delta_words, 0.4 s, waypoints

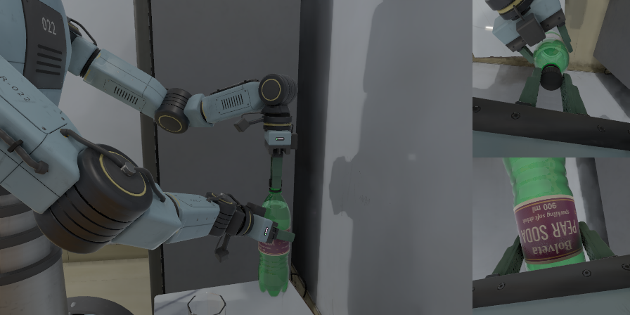R 97 324 710, 67 45 59, -66 1 75, 75. L 92 196 706, 0 100 0, 1 0 100, 29. Camera 917, 0 19 98, 100 0 0

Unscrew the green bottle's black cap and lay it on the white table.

R right 0 tipaway 0 close 6 L down 1 ccw 52 close 29
